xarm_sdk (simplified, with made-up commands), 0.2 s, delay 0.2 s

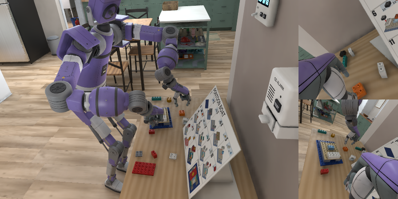R 455 -260 134, -7 3 -100, 35 94 0, 0, tips 21 44 80, 17 48 124, 6 43 74, -10 40 66. L 512 41 71, 0 0 -100, -91 -41 0, 28, tips 15 -17 124, 15 -77 125, 6 -43 74, -10 -40 66. Base. Camera 789 -980 761, -37 77 -52, 92 39 -7
right.set_servo_cartesian([455.4, -259.6, 134.1, 179.9, -4.1, 159.4])
right.set_gripper_position(0)
right.move_thumb(21.0, 43.8, 80.3)
right.move_index(17.2, 47.9, 124.2)
right.move_middle(6.0, 43.5, 74.5)
right.move_ring(-10.3, 40.4, 66.5)
left.set_servo_cartesian([511.9, 41.0, 71.4, 179.8, 0.1, -65.8])
left.set_gripper_position(252)
left.move_thumb(14.8, -16.5, 124.4)
left.move_index(14.8, -76.7, 125.4)
left.move_middle(5.8, -43.3, 73.7)
left.move_ring(-9.9, -40.2, 66.0)
base.move(0.0, 0.0, 0.0)

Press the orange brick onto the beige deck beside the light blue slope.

right.set_servo_cartesian([455.4, -259.7, 133.9, 180.0, -4.1, 159.4])
right.move_thumb(21.0, 44.7, 81.1)
right.move_index(16.9, 48.6, 125.0)
right.move_middle(5.9, 43.0, 74.7)
right.move_ring(-10.3, 40.4, 66.4)
left.set_servo_cartesian([512.1, 41.1, 62.5, 179.7, 0.2, -65.8])
left.set_gripper_position(256)
left.move_thumb(14.9, -16.0, 124.4)
left.move_index(14.5, -77.0, 125.4)
left.move_middle(5.8, -43.3, 73.9)
left.move_ring(-9.9, -40.3, 65.5)
base.move(0.0, 0.1, 0.0)
